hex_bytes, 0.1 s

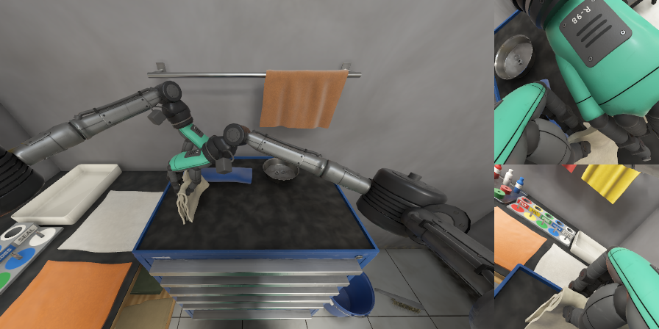R -181 330 312, -31 95 -9, -95 -32 -1, 5, tips 14 30 124, 22 49 125, 3 51 126, -13 48 122, -27 88 110. L -168 329 413, -32 94 -8, -95 -32 1, 4, tips 14 -30 125, 19 -50 125, 5 -49 125, -13 -47 121, -28 -88 110. Base. Head 0 36. Camera 581, 0 61 79, 100 0 0

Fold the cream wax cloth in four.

81184F81179D8087E7FFF80080080080080080080080080080080080080080080080485C81F79B7E77EFFFF800800800800800800800800800800800800800800800800800800800800
